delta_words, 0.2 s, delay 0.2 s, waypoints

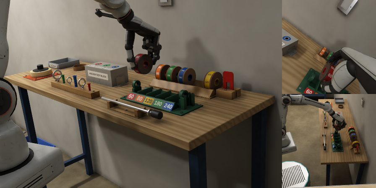R -18 272 1293, 0 100 0, 75 0 66, 72, tips 22 20 177, 34 113 178, 9 114 178, -14 60 80, -31 59 72. Base. Camera 417, -3 30 95, 100 9 0

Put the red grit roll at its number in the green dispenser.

R left 13 down 13 near 1 tipleft 1 close 14t502529495i499485498m500485497r500500500l501500500 B500499500
